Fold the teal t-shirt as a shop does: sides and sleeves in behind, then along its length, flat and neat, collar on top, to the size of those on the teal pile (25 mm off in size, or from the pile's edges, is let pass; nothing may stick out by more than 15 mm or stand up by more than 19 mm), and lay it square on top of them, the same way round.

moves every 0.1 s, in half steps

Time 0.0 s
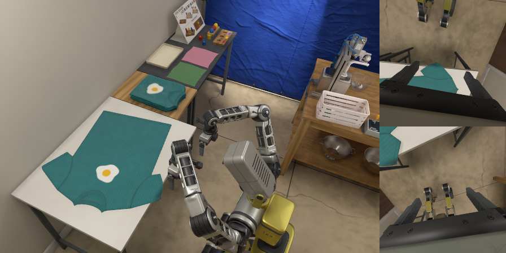C547 R531790486500600500553500585110e598748511 L496771424500600500447500415110e518738359

hold
B503500501
B511500503
B523500505
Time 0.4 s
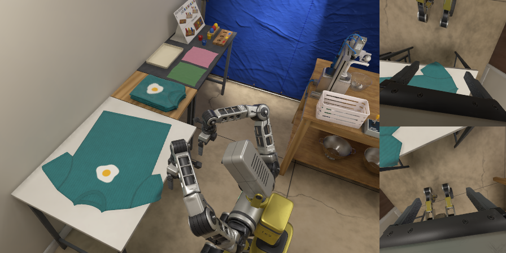C547 R529790487500600500552500585110e596748512 L494770425499600500448500415110e517738360

B535500507
B545500510
B553501512
B559501514
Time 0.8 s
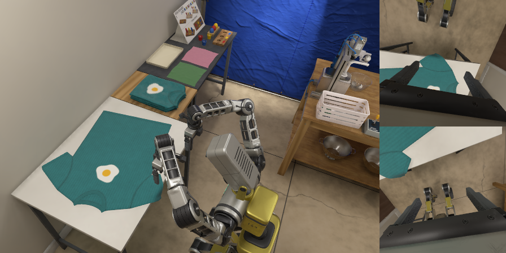C547 R509790495500600500550500587110e578748521 L476771432500600500451500413110e503738367

B564501515
B567501515
B568501515
B566501515
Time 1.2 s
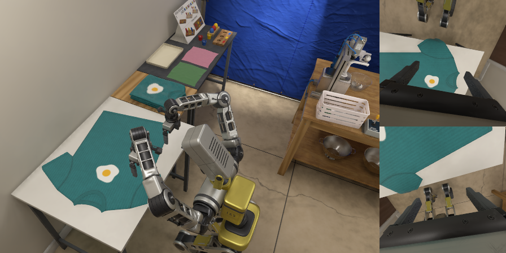C547 R481790506500600500546500589110e549748534 L450771442500600500455500411110e480738377

B563501515
B558501513
B551500512
B542500510
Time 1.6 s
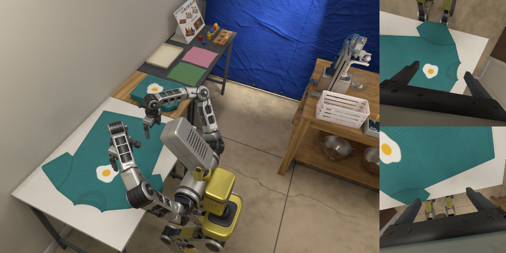C547 R456790513500600500542500591110e522748545 L428771448500600500458500409110e460738385

B532500508
B521500505
B510500502
hold
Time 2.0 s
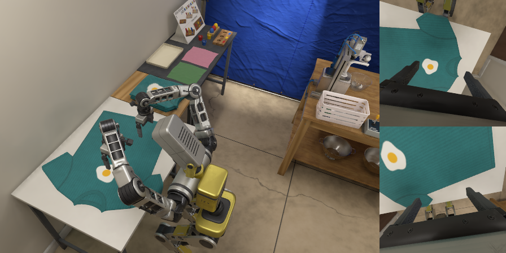C547 R448790516500600500541500591110e511748549 L421771450500600500459500409110e452738388

hold
hold
hold
R502500513500506500500 L500500494500494500500
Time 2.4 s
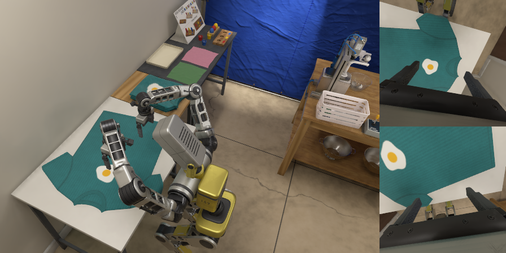C547 R449790516500600500541500591110e511748549 L422771450500600500459500409110e452738388

R502500527500512500496 L498502487500486500496e494506489
R503502535500514500500 L495502485500482500500e485512483
R503504538500516500497 L494504483500480500496e484514482
R504504542500518500500 L497506483500478500500e485514481
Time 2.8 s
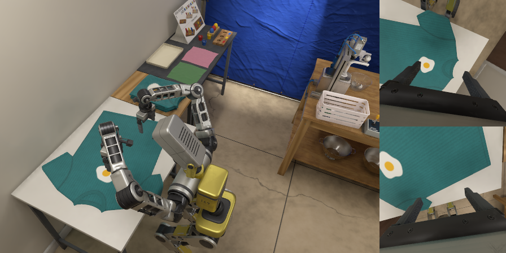C547 R449790523500600500551500586103e514749552 L421771447500600500472500404103e450740385

R506506544500518500496 L497508480500478500497e485516481
R504508545500520500500 L497512480500476500500e492512479
R504510548500522500497 L494516480500474500496
R506512549500524500500 L495518479500472500500e495510476
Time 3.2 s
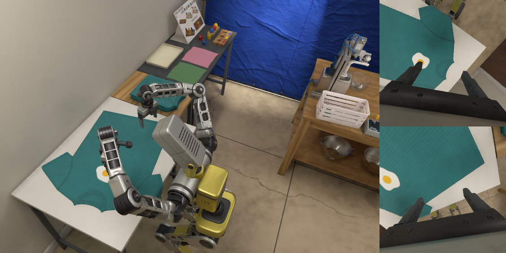C547 R450792533500600499564501577096e517751555 L420774442500600500490500400096e448742381

R504514551501524499496 L495522479500470500497e489516476
R504518551501526499500 L495526479500468500500e491516475
R504520551500526500496 L495530479500468500496e491518475
R506522552500528500500 L497534480500468500500e486522474
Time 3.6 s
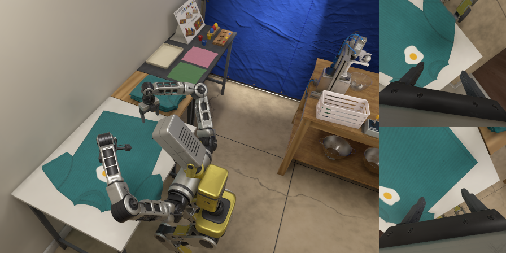C547 R451796544500600500577500563088e520754558 L419780438499600500514500401089e446746375

R504526551500528500495 L494538480500466500495e484526474
R503530549501528501500 L495542482500466500500e489524473
R504532548501528501496 L495546482500466500496e491524475
R507532548500530500500 L497548483500464500500e492522473
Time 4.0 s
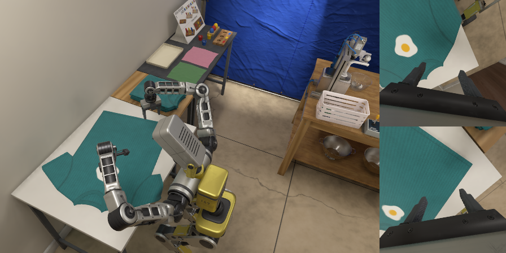C547 R452802555500600500589500546079e523758562 L418789434499600500539500408080e444751369

R506534547500530500496e506528522 L498552484501464499496e488526475
R503538544500530500500e505532524 L497554486500466500500e484532476
R503540541500528500496e503532520 L495556487500466500496e484534479
R504538539500528500500e505526515 L497558489500464500500e490528482
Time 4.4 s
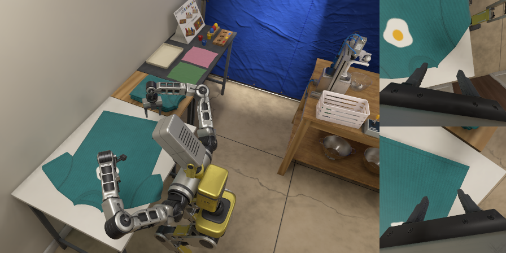C547 R453810564500600499597500525071e525764566 L417801431500600500561500421072e441757364

R504540539500528500496e506528517 L498558490500466500496e488528483
R503540535501528499500e505528515 L498558493500468500500
R502540532501528501496e503528514 L498558493500468500497
R502540530501526501500e505530515 L500556494500468500500e488526489
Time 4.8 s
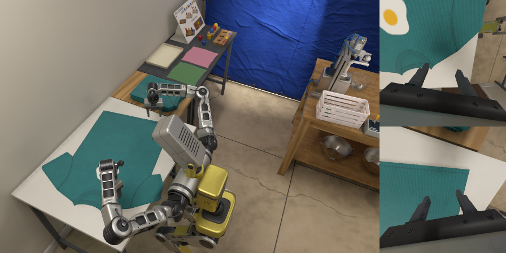C547 R454819572500600500600500504063e526770569 L417814429500600500579500438065e439762361

R504540528500524500500e503532514 L500554497500470500497e484532491
R502542524500522500500e503526511 L499554499500472500500
R502542521500520500500 L499554499500472500500
R502546518500516500500 L500554500500474500500
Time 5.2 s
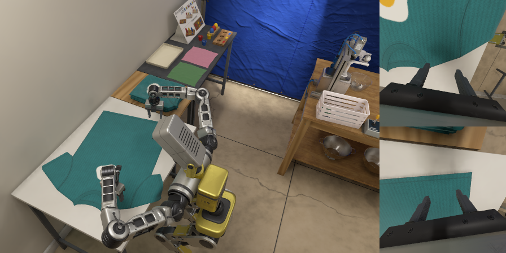C547 R455828576500600500599500489063e526775572 L417825429500600500590500456062e436767360

R502552518500514500500 L500558500501476499500e484532496
R502554516500514500500e502532510 L500560500500480500500e483534495
R502550513500512500500e502530510 L500560500500482500500
R500546511500510500500e502522507 L503556500500482500500e487526499
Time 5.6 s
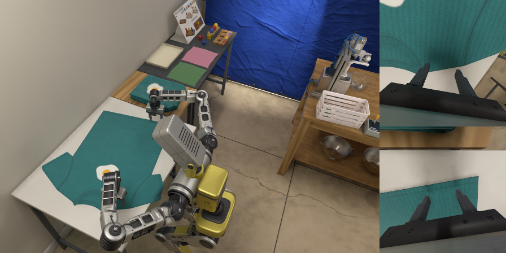C547 R455839580500600500598500479063e527781574 L417838429500600500595500470062e433773360

R500540508501510501500 L501548499500484500500e487532496
R499524504 L500530500
R501508501500502500500
hold
hold
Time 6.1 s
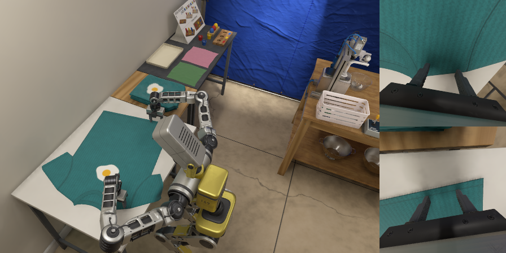C547 R455843580500600500597500476063e527783574 L417843429500600500597500475062e431777360

R499504501 L500504500
R499508501 L500508503
R500510500 L503510506
R501510499 L503510506
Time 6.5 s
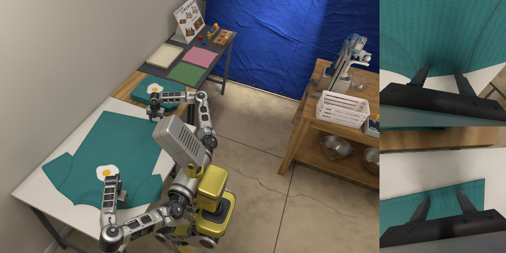C547 R455844581500600500597500476063e526783574 L417845430500600500597500475062e431777360

R501510499 L503510506
R500510500 L502508504
R500506500500500500497 L500506503
hold
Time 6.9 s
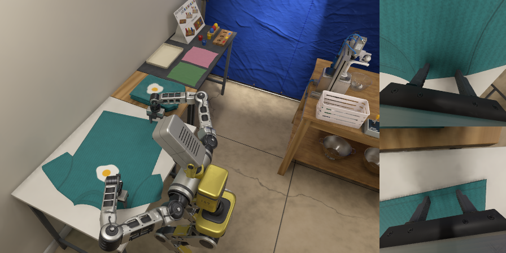C547 R455846580500600500597500476060e526784575 L417846431500600500597500475062e430778361

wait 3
R499506501 L500506500
R499508501500500500503 L500508500
R500508500
hold
hold
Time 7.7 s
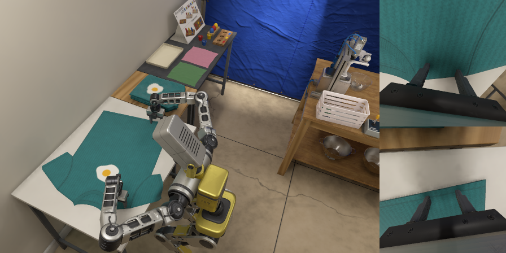C547 R455846580500600500597500476063e526784575 L417846431500600500597500475062e430778361

hold
R500508500499500499497
hold
hold
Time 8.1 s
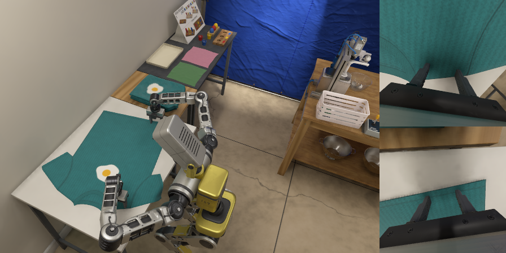C547 R455846580500600500597500476060e526784574 L417846431500600500597500475062e430778361

R500506500500500500492 L500506500500500500490
R500506500500500500490 L500506500500500500490
R500504500500500500493 L500504500500500500490
hold
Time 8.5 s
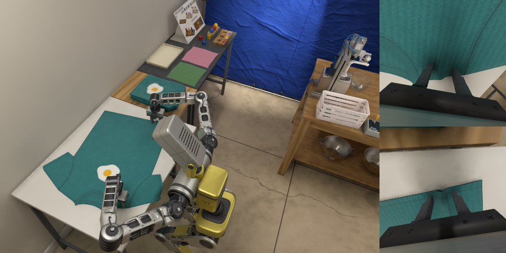C547 R455846580500600500597500476046e526784574 L417846431499600500597501475048e430778361

L500506500500500497497
hold
hold
hold
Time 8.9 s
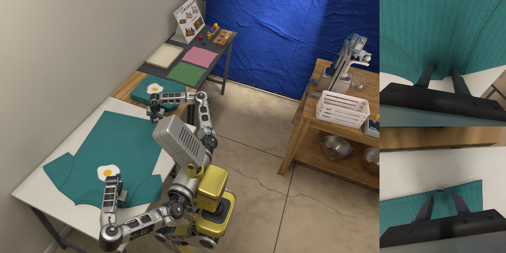C547 R455846580500600500597500476046e526784575 L417846431500600500597500475045e430778361

R500506500500500500493 L500506500500500500493
hold
hold
hold
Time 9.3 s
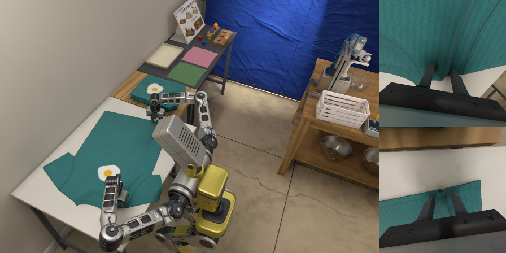C547 R455846580500600500597500476039e526784575 L417846431500600500597500475039e430778361

R501504501499500499492 L501504499499500499493
hold
hold
hold
R500506500500500500493 L500506500500500500492
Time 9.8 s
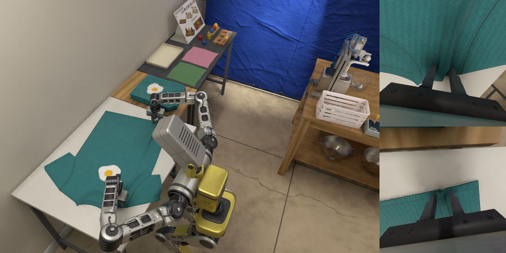C547 R455846580500600500597500476031e526784575 L417846431500600500597500475032e430778361

hold
hold
hold
R500504500500500500493 L501504499499500499493
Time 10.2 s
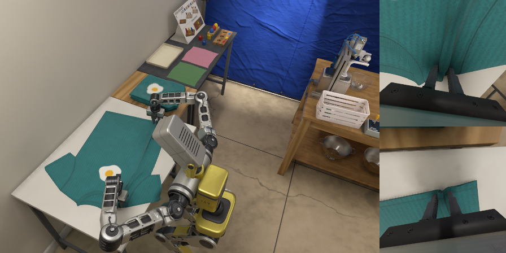C547 R455846580500600500597500476018e526784575 L417846431499600500597501475018e430778361

hold
L500506500
hold
R500506500499502499492 L500504500500498500492
hold
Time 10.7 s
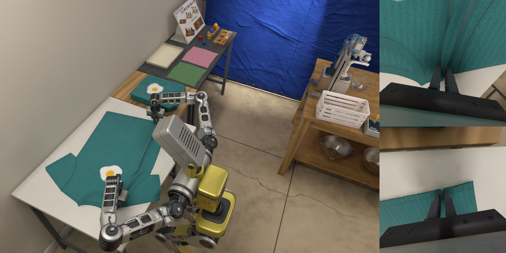C547 R455846580500600500597500476011e526784575 L417846431499600500597501476011e430778361

R500506500500500500500
hold
R501504501500500500495 L501506499499500499495
R501506501499500499495 L501506499499500499495
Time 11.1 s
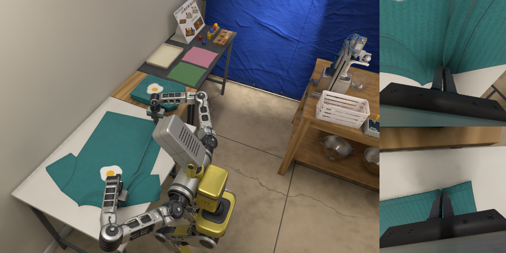C547 R455846580500600500597500476005e527784575 L417846431499600500597501476005e430778361

R499506501
hold
hold
L500506500500500497490
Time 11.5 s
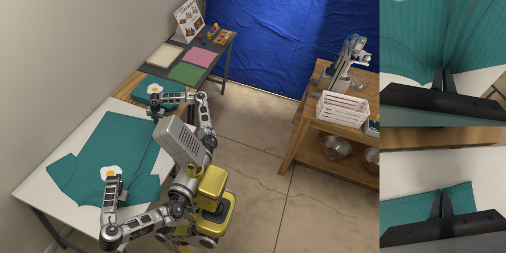C547 R455846580500600500597500476005e526784575 L417846431499600500597501476005e430778361

hold
L500506500500500500500
hold
hold
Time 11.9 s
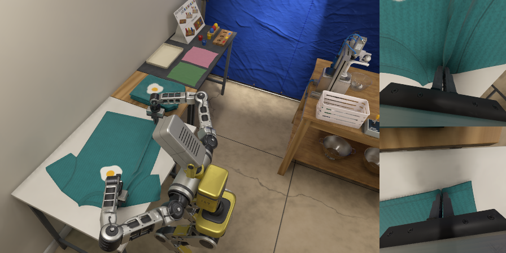C547 R455846580500600500597500476005e526784575 L417846431499600500597501476004e430778361

hold
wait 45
R499496501 L499496499
R499488501501500501500 L499488499500500500500
R497478503 L496480499
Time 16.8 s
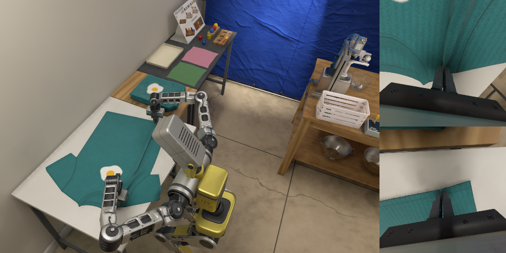C547 R455844581500600500597500476004e526784574 L417844431499600500597501476004e430778361

R496472502 L493474499500500503500
R496472502500500503500 L490472499
R496472502502502504500 L492470500500502503500
R496468502 L492468500
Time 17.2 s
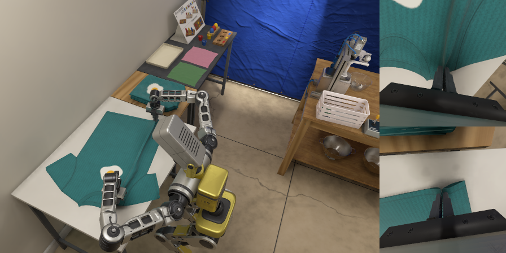C547 R454838581497600501597503475004e527782574 L415838431497600501597503475004e431776360

R493466502500500503500 L489466500500500503500
R492466500502500504500 L483466501502500504500e507484501
R492464500502502504500 L482464502502502504500
R490462499502504504500e498478493 L479462502500502506500
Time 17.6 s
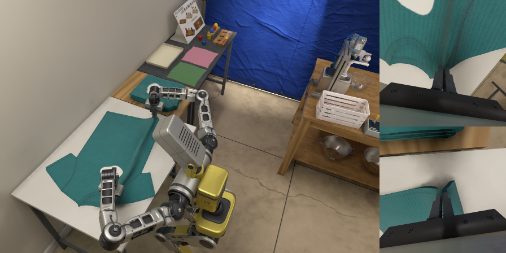C547 R452830581495600501596505474004e527780574 L412830431495600501596505474004e433773360

R490462499502504504500e498480493 L475462504500504506500
R490460499502504507500 L470460505502504507500
R489460500502504507500 L468460505502504507500
R487458499503504506500 L465458505502504507500
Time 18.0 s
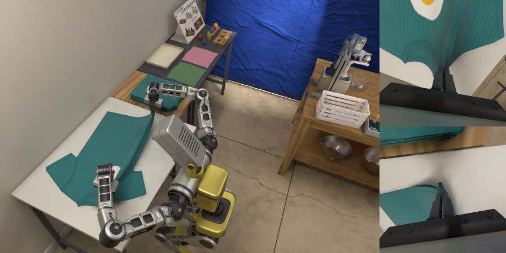C547 R450822581490599503595510471004e526777572 L405822432490599503595510471004e433771362

R486458498503504506500 L462460505502504507500
R484458499502504507500 L461460507502504507500
R486460500502504507500 L461460507502506507500
R486460500502504507500 L461460507502506507500
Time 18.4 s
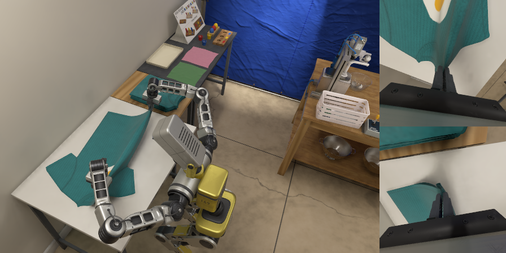C547 R447813581486599505594515469004e525774571 L397813433486599504594515468004e432769364

R484460499503506506500 L461460507503504506500
R482462499503506506500 L462462508503504506500e499482518
R480464501502504504500 L462464508502504507500
R482464502502502504500 L462464508502504507500
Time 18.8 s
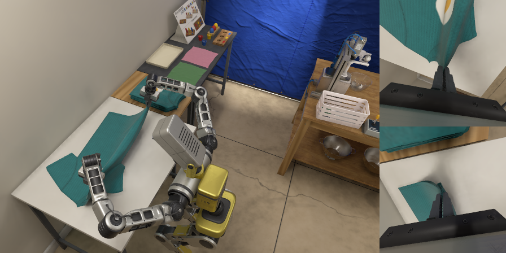C547 R443805581482598507592519466004e522771569 L389805435482598506592519466004e432765368

R482466502502504504500 L462464508502504504500
R480466501503504506500 L462466508502504504500
R480466501503504506500 L462468508502504504500
R482468502502504504500 L463470507503502506500
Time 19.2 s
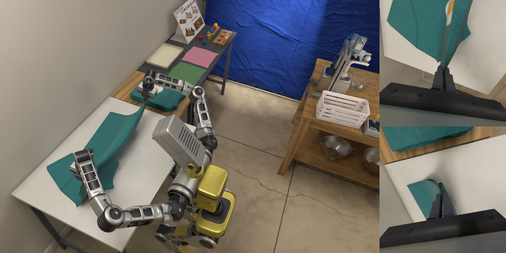C547 R439798581479597509590523463004e519768567 L381798437480598508590522463004e430763373

R482470502502504504500 L465470508503502506500
R482474502 L465472508500504506500
R482474502503502503500 L466474507
R482476502e480482484 L468476508500502503500
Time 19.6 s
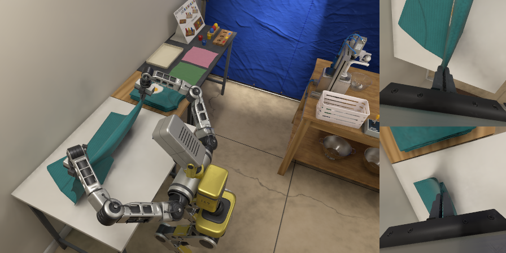C547 R435792581477597510589525462004e514765564 L373792438477597509589524462004e429762379

R482478502502502504500 L471478508502502504500
R483480501502504504500 L472480507502502504500
R484482502 L473482505502502504500
R486484503501502501500 L476484505
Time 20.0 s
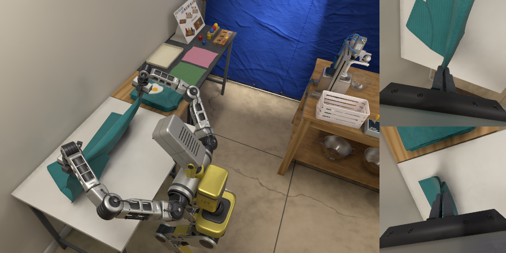C547 R431788582476596511588527461004e510762562 L368788440475596511588527461004e428761385

R489486503 L479486505501502501500
R493492502 L489490503
hold
hold
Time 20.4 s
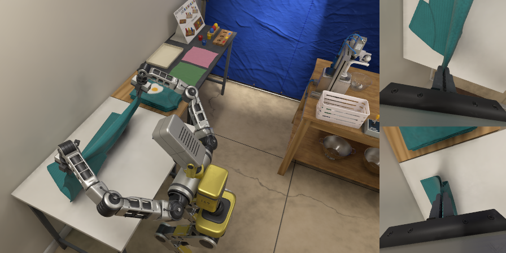C547 R430787582475596511588527460004e508762560 L366786441475596511588527460004e427761388

hold
hold
hold
hold
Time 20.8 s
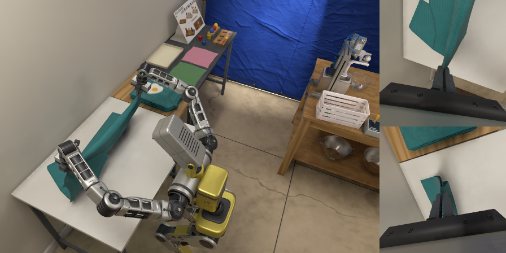C547 R430787582475596512588527460004e508762560 L366786440475596511588527460004e427761388

hold
hold
hold
hold
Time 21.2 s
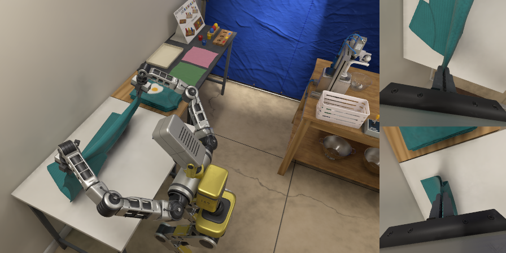C547 R430787582475596512588527460004e508762560 L366786440475596511588527460004e427761388

hold
hold
hold
hold
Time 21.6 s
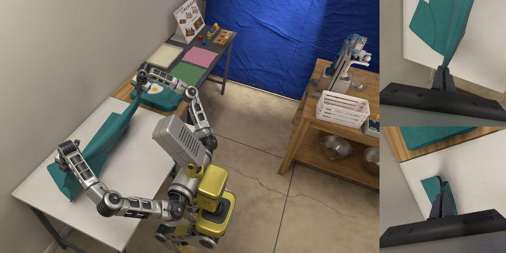C547 R430787582475596512588527460004e508762560 L366786440475596511588527460004e427761388

R506506497 L506506497
R511512494 L511514494
R515516492 L515518492
R515520492 L515520492
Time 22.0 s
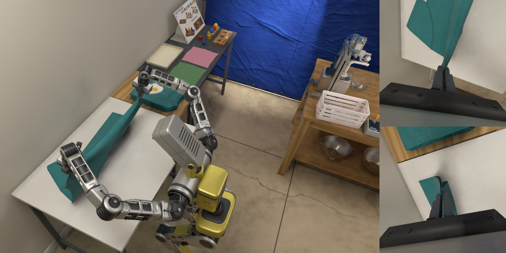C547 R432789581475596512588528460004e511763562 L368789439475596511588527460004e428761384

R518522492 L515520492
R520522491 L517522491
R521524489 L521524489e508504471
R521526489 L522526488e509504470
